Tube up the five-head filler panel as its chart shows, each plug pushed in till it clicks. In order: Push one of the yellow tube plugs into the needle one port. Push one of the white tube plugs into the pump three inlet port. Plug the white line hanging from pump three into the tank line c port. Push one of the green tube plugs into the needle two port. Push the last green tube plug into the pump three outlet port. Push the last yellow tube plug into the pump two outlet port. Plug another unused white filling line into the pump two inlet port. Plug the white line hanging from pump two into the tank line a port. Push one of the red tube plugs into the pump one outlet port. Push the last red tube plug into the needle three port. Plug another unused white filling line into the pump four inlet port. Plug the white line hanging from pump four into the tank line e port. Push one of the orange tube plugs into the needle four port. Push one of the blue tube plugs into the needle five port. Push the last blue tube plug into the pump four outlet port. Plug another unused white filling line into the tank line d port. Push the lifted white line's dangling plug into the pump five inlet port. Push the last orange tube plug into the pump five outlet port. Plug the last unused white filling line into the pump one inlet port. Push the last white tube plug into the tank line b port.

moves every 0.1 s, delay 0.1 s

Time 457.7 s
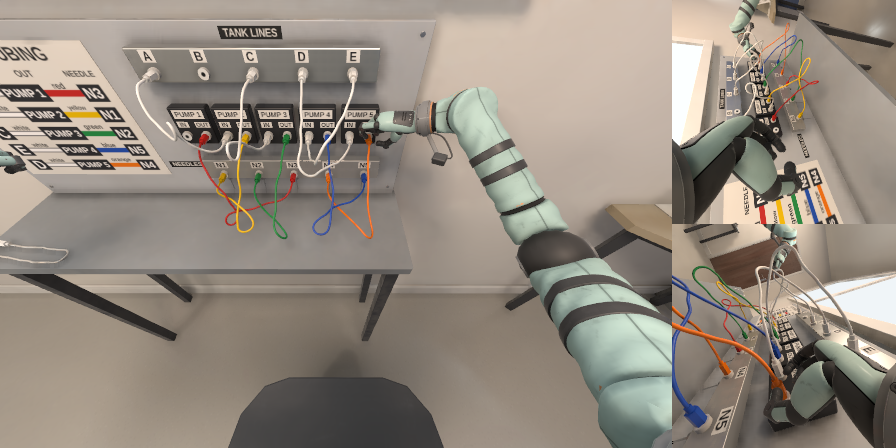C550 R521570370459578547411454499013t515521590i514557591m505537561e590579294 L367557320471578556412501453011t514477591i514444591m505463562e366567231 E500543

R534484463500501498500m500500501 L479509501501491499500
R541487462499502496500t499497500i499503500 L477510501500489499500
R544491462499503494500t499492501i499509500 L476512501500488498500
R545493462499503493500t499491501 L476512502501487498500
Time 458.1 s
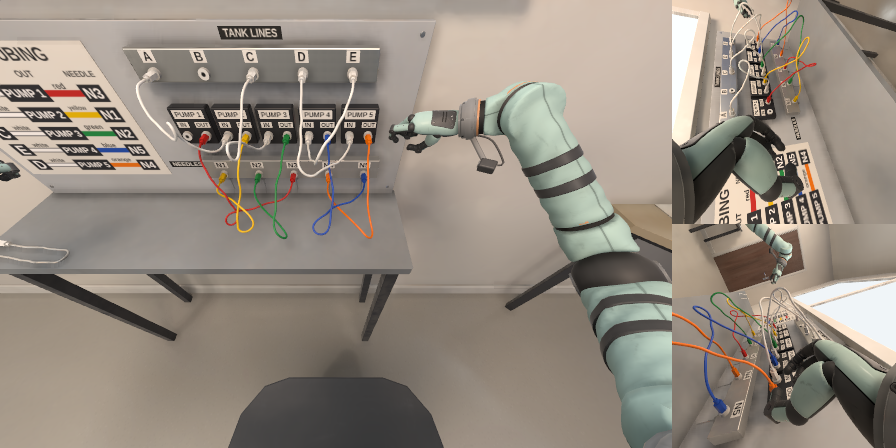C550 R537565354465580549409459503017t514519591i514560592m505537562e607577283 L356563321465578552420504440012t514478591i515444591m505463562e366571231 E500543

R546494462499504491500t499494500 L475512502501486499500
R546494463498505490500 L475511502501486498500
R546494463498505490500 L475511502501486498500e504511504
R546495463498505489500e528480457 L476511502502486499500
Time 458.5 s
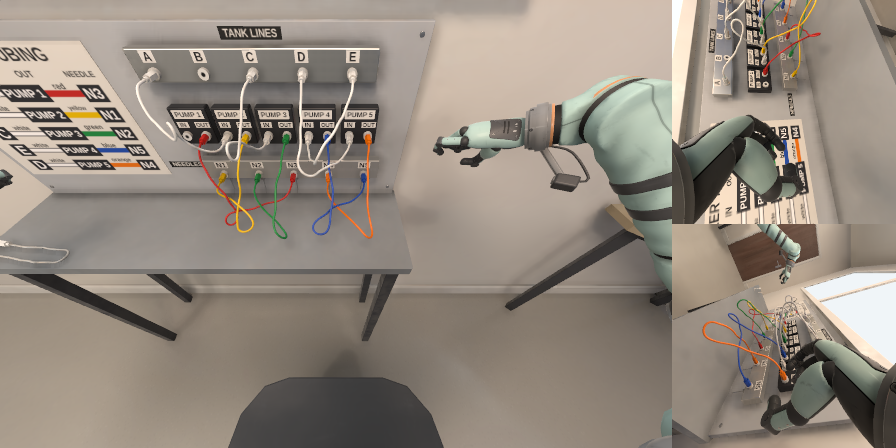C550 R558563339480584550405472510025t513513591i513566591m505537562e624569266 L344569322458579545434507425012t514478591i515444591m505463562e367575232 E500543

R546496463497505489500e524480455 L476512502502487499500
R546496463497505489500e519482455 L476512502501487498500
R546495463497505490500 L476510501501488499500
R546495464497505490500 L478510501501490500500
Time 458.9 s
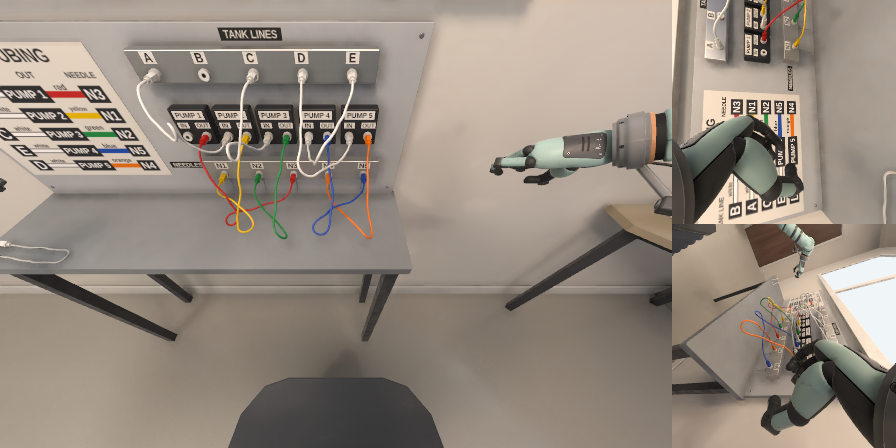C550 R578562323497587549403487519025t513513591i513566591m505537562e632563246 L333575323452579537449510414012t514478591i515444591m505463562e369578234 E500543

R544495465497505491500 L481509501501492500500
R541496467498504492500 L484507501501494500500
R535496473498503494500 L486505501501496500500
R527497479498502496500 L489504501501496500500
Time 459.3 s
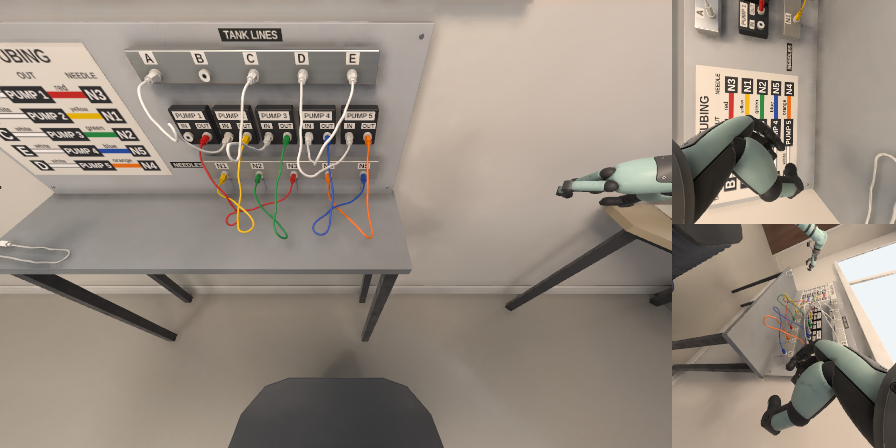C550 R596560310509588547403497524025t513513591i513566591m505537562e634565232 L325579324450579534458512410012t514478591i515444591m505463562e369580236 E500543

R515498488 L494502500
R506498495
hold
R501499499
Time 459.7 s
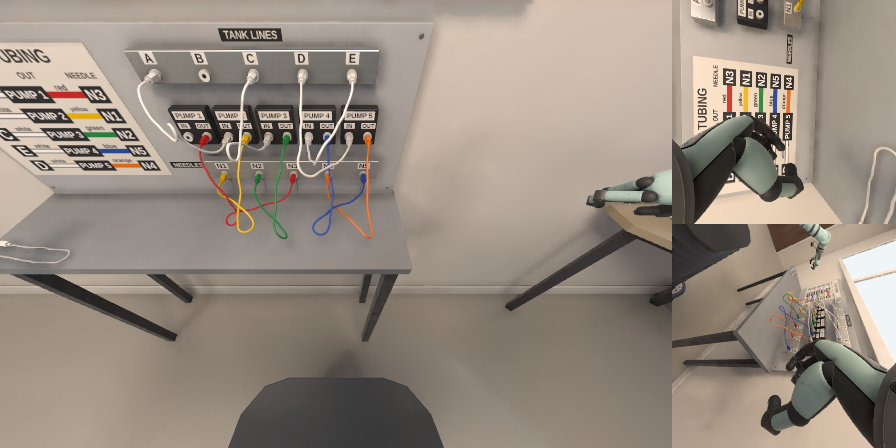C550 R600560307511588546403499525025t513513591i513566591m505537562e634565229 L323580324449579533459512409012t514478591i515444591m505463562e369580236 E500543

hold
hold
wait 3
B500504500
B499516500
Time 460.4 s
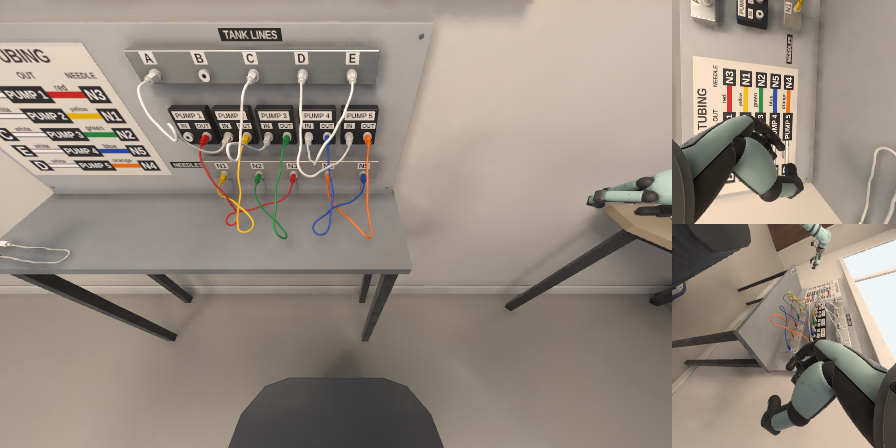C550 R600560307511588546403499525025t513513591i513566591m505537562e633565229 L323579324449579533459512409012t514478591i515444591m505463562e369580236 E500543

R498499499 L498500499 B499532500
B499544500
B499550500
B499550499
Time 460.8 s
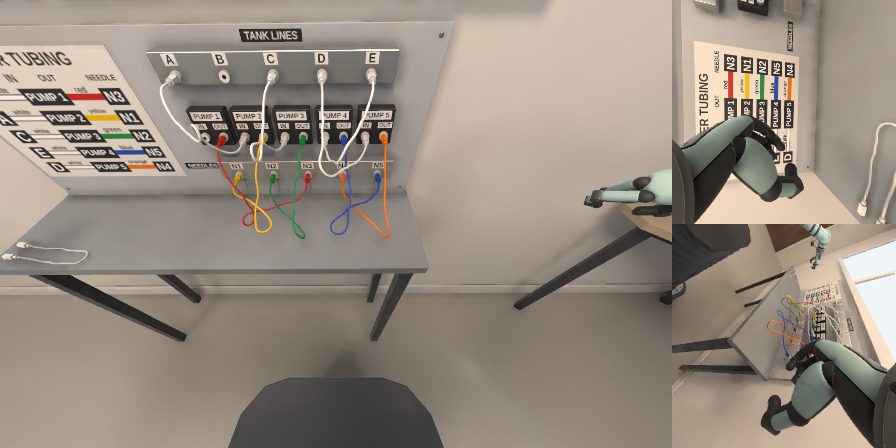C550 R599560307512588546403500525025t513513591i513566591m505537562e634565229 L323580324449579533460512409012t514478591i515444591m505463562e369580236 E500543

B500544499
B500530500
B500514500
hold
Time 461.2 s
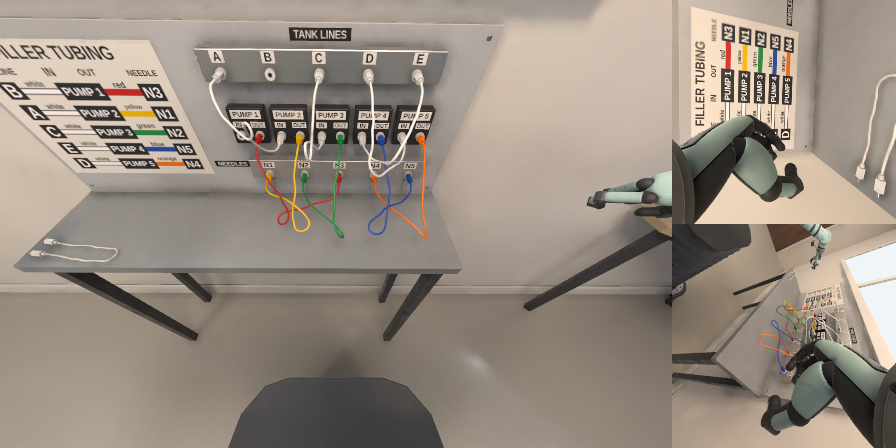C550 R601560307512588546403500525025t513513591i513566591m505537562e637566229 L325581325449580533459512409012t514478591i515444591m505463562e372580236 E500543

hold
hold
hold
R495496499
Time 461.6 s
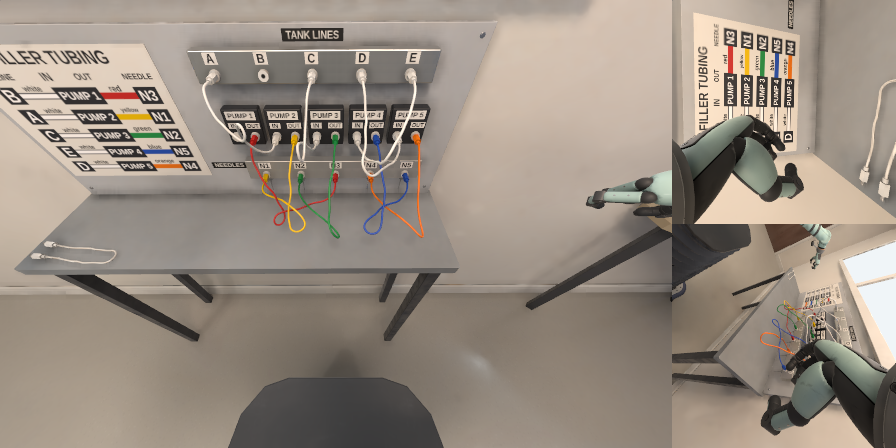C550 R600561307511588546403499525025t513513591i513566591m505537562e633565229 L323579324449579533459512409012t514478591i515444591m505463562e368580236 E500543

hold
hold
hold
hold
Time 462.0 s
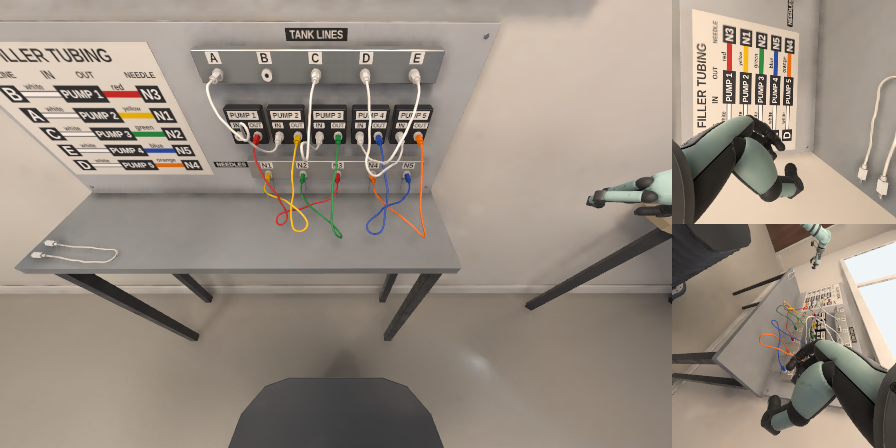C550 R600560307511588546403499525025t513513591i513566591m505537562e634565229 L323580324449579533459512409012t514478591i515444591m505463562e369580236 E500543

L492511500501496500500
L483525501501492499500
L477535502502488498500
L475541502503483498500
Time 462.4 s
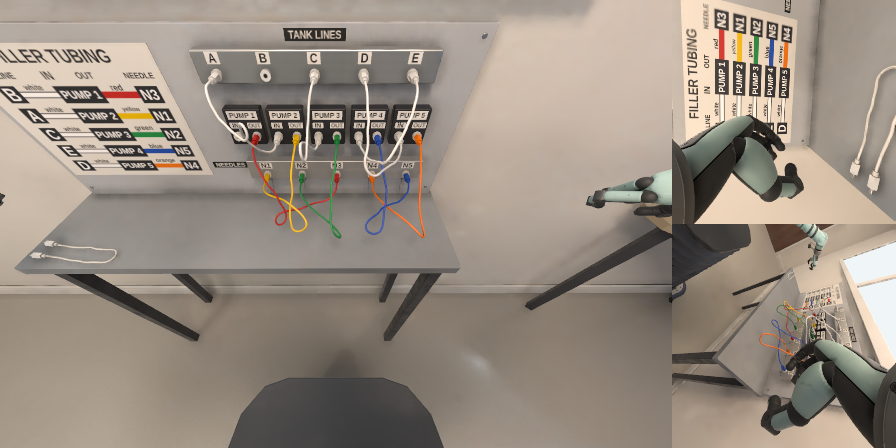C550 R600560307511588546403499525025t513513591i513566591m505537562e634565229 L317590325447580529470514406012t514478591i515444591m505463562e371584238 E500543

L476544502503481499500
L478544502503482500500
L484541501503487500500
L490537500502493500500
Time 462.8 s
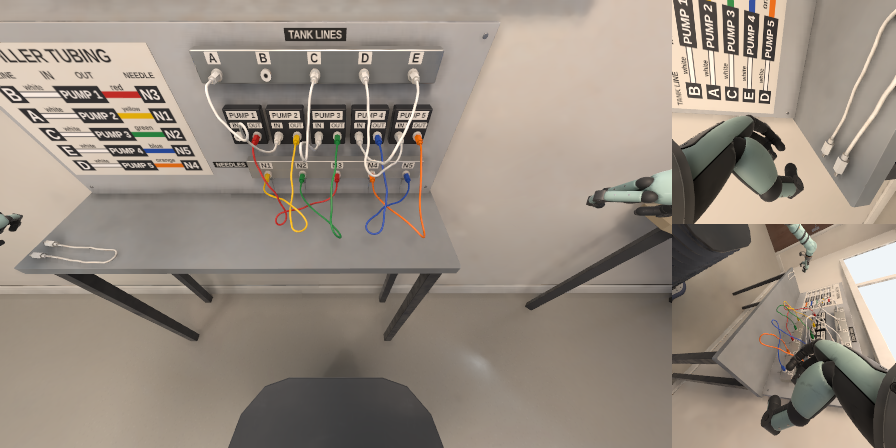C550 R600560307511588546403499525025t513513591i513566591m505537562e634565229 L308609326443580519494519402012t514478591i515444591m505463562e376592241 E500543

L494529499
L498520499
L500511499500499501500
L500505499
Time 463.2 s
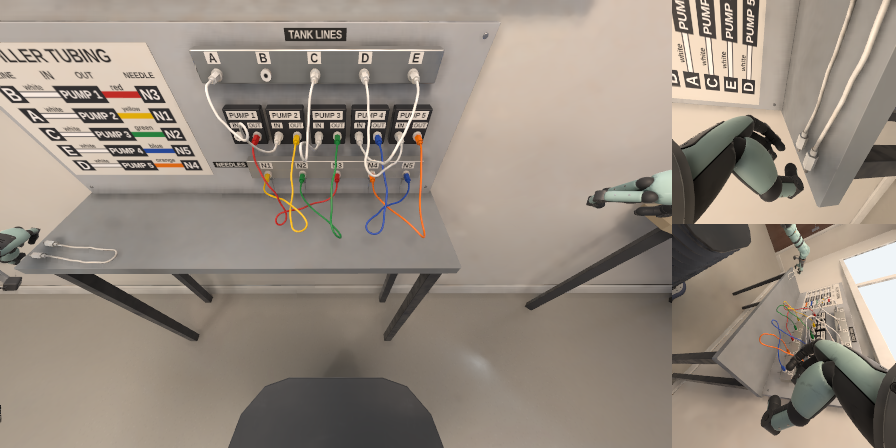C550 R600560307511588546403499525025t513513591i513566591m505537562e634565229 L306619326442580518496519402012t514478591i515444591m505463562e378594243 E500543

hold
hold
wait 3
L500499500
hold
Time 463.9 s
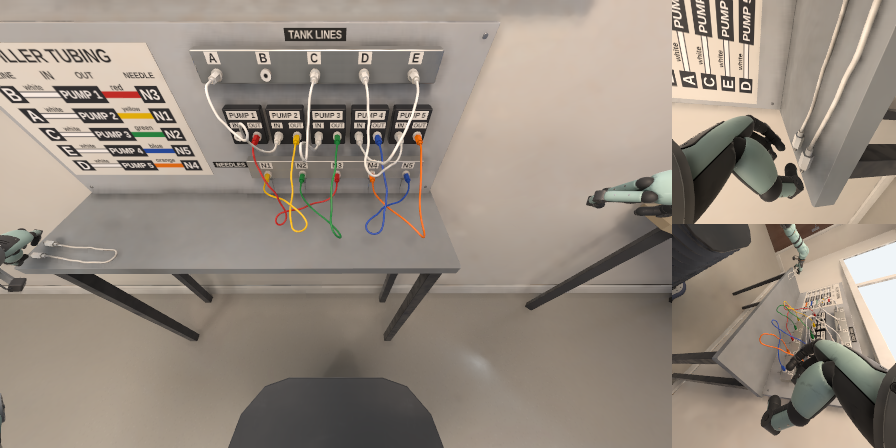C550 R600560307511588546403499525025t513513591i513566591m505537562e634565229 L306620326442579517496519402012t514478591i515444591m505463562e378594243 E500543

hold
L500498499
hold
L500499499
L500506499500502500500
L500513500500503500500
L499514500500502500500
